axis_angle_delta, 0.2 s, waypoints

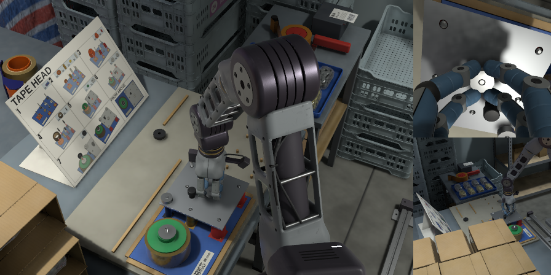R 612 -257 112, 0 -1 -100, -29 96 -1, 2, tips 19 -9 147, 18 10 147, -18 9 147, -18 -10 147. Base. Camera 232 489 1169, 32 -61 -72, -89 -46 0

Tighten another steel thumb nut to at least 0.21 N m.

rotation: 0.00 0.00 -1.00 23.5; gripper: 0.0; thumb: -0.1 0.0 0.0; index: 0.0 -0.6 0.0; middle: 0.0 -0.2 -0.1; ring: 0.0 0.5 0.0
base: 0.0 0.0 0.0
